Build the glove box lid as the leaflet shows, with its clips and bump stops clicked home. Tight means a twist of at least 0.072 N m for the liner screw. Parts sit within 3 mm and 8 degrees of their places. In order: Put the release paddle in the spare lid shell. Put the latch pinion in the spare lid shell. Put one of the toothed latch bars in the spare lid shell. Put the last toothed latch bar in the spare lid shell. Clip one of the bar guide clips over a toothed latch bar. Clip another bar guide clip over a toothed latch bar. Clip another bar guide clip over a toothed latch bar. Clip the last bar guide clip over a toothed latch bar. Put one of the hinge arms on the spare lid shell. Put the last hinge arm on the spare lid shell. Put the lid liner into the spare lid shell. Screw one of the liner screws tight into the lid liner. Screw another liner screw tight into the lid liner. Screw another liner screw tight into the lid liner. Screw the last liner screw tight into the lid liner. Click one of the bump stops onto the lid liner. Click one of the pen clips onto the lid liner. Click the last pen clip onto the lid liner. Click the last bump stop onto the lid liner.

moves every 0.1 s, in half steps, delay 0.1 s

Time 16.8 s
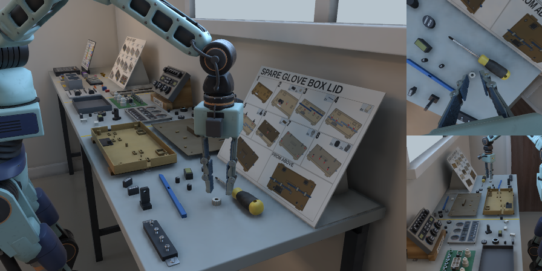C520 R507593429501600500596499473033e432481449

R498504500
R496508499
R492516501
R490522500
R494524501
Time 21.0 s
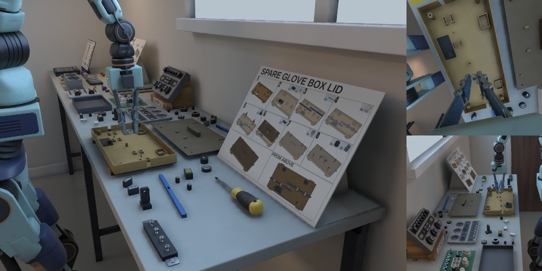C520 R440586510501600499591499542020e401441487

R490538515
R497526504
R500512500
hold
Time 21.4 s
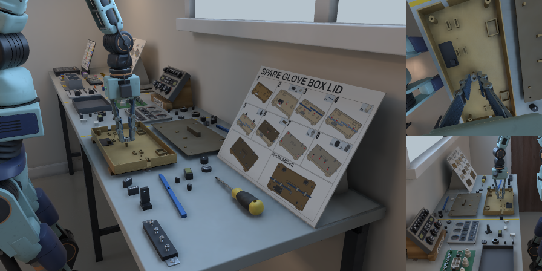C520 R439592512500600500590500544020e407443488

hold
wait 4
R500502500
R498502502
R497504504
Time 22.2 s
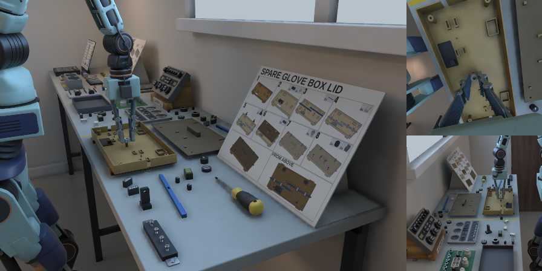C520 R439592512500600500590500544020e408444489

R495504503
R495506503
R498510502
R500512502
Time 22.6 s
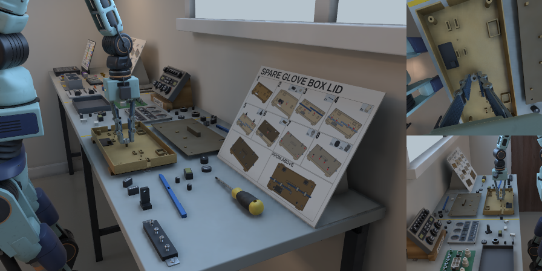C520 R438594513500600500590500544020e409444490

R500510500
R500510500
R500510500
R500508500
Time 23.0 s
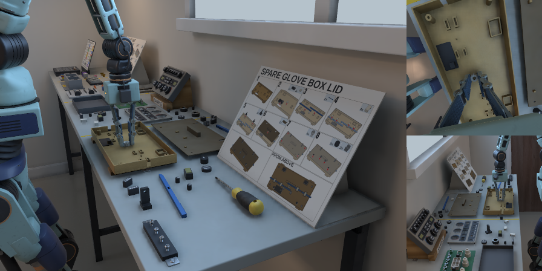C520 R438596513500600500590500544020e411445491

R500504500
hold
hold
R500502500500500500510
R500502500500500500509
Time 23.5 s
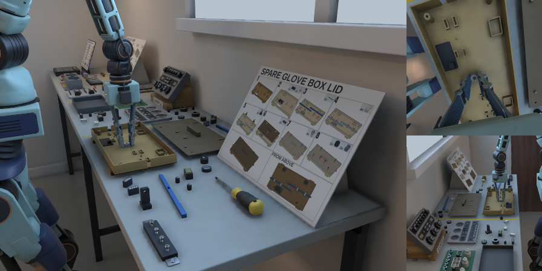C520 R438596513500600500590500544020e411446491

hold
hold
hold
hold
R500490500
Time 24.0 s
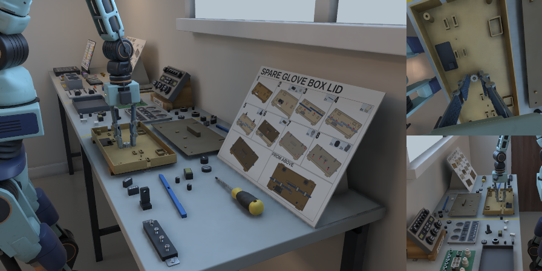C520 R438597513500600500590500544029e412446491

R500478500
R506458501496500497500e466480486
R515444506492498497500e454476497
R543444521485498494500e470486522
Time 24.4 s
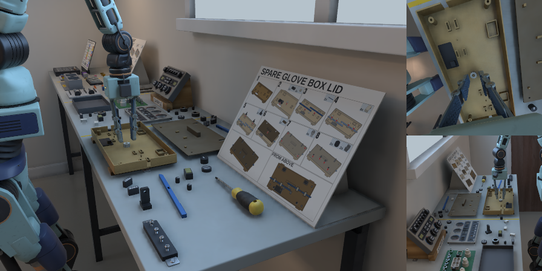C520 R440588513502600497590500544029e404442489

R575452536478498488493e502502541
R600472546472498485500
R610490550466498484500
R615498553464498482500
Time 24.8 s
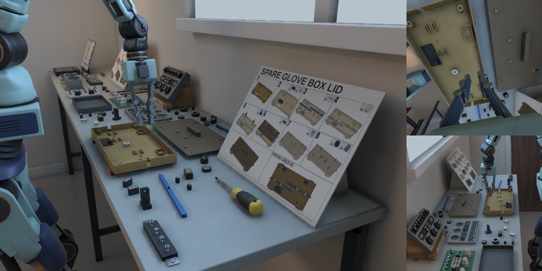C520 R459581522511597477589501545022e411446501

R615500555463496478500
R617500553463496478500
R615500553465496478500
R615502553467496481500
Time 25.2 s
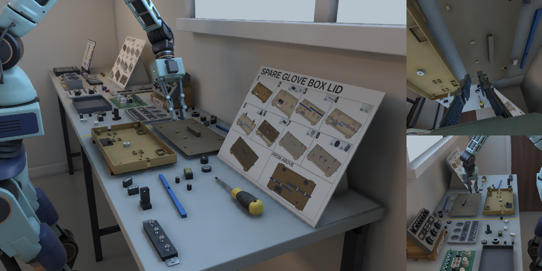C520 R485581534525584452588501547022e425461520

R615502553471496481500
R615502553478496484500
R613506550485496490500
R608520550
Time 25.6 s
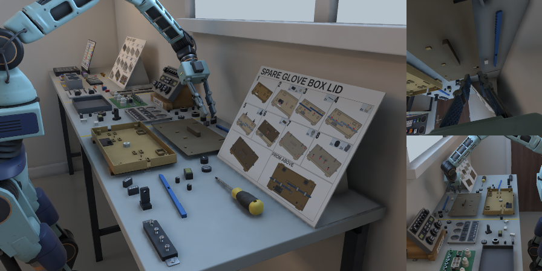C520 R509581546533572439588501548022e433484536

R594540543499498496500
R563554526
R531558511
R514548504
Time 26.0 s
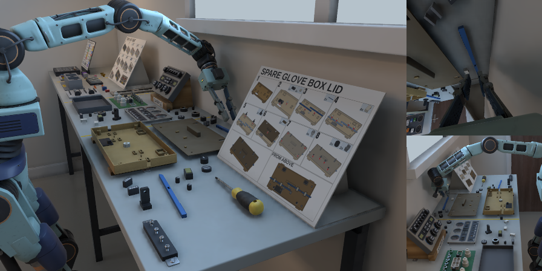C520 R523591552534571438588500548022e438507543

R506532501
R502516500
hold
hold
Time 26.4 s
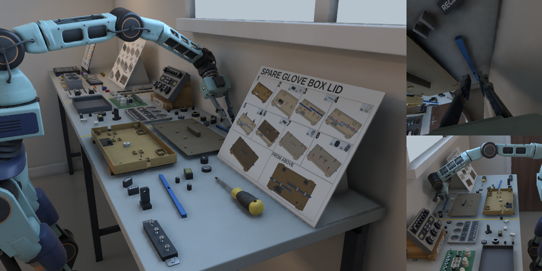C520 R524595552535571438587500549022e438510543

hold
hold
R503502496
R503506492
R506510489
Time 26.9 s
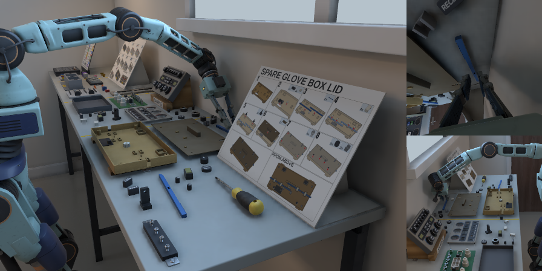C520 R524595552535571439587499549022e439510543

R506512489
R506512489
R506510489
R506510491
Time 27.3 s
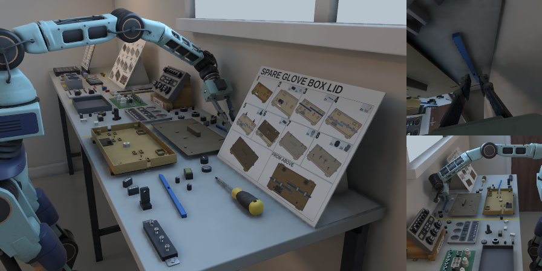C520 R525598549535571439587500549022e439512542

R505510493
R505508493
R505506495
R503504496
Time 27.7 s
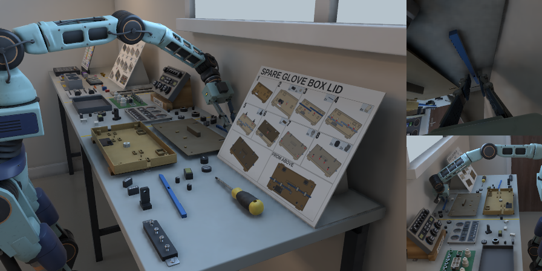C520 R527600548535571439587500549022e440513541

hold
hold
R500500500498500502478
hold
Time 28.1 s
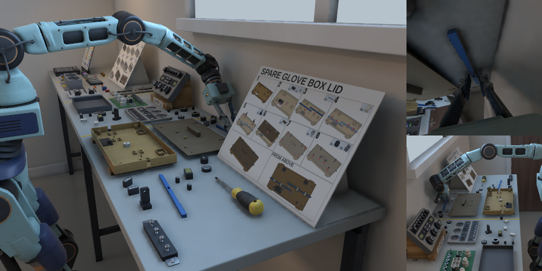C520 R527600547534571438587500549021e440514541

R500500500500500500500
hold
hold
hold
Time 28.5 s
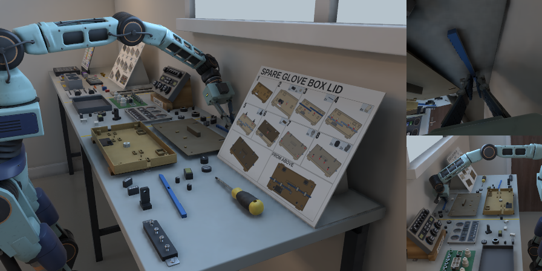C520 R527600547534571438587500549009e440514541

hold
hold
R500490500
R500478500
R498458500e502468488
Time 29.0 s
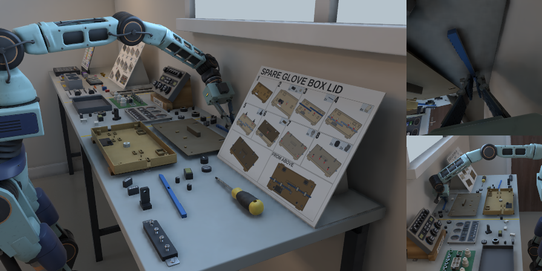C520 R527598547535571438587500549009e440512541

R491442494
R469432479
R441434462500502500500
R418456444
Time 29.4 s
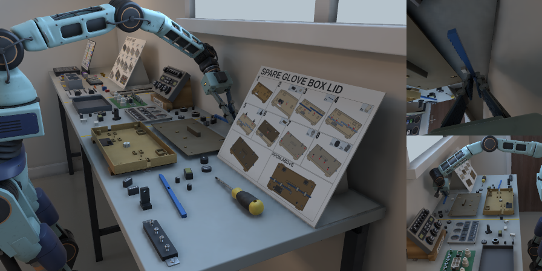C520 R522586544535570438587500549009e438492536

R403480434500504502500
R394494428
R394498428500506502500
R394500428e464434470
